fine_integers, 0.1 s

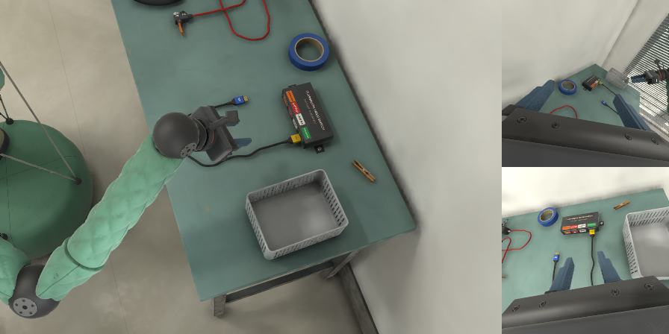R 807 196 977, 36 63 -68, 83 -55 -7, 44. L 544 637 1087, 92 -29 -28, -26 -96 13, 110. Camera 1000 -295 1995, -12 38 -92, 90 44 7
80719,19649,97717,-22585,-11692,-9292,4401,54387,63662,108676,23098,-1962,17033,11000

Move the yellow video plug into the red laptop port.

83171,23233,94703,-24074,-11163,-8925,4401,54353,63651,108692,23092,-1979,17055,11000
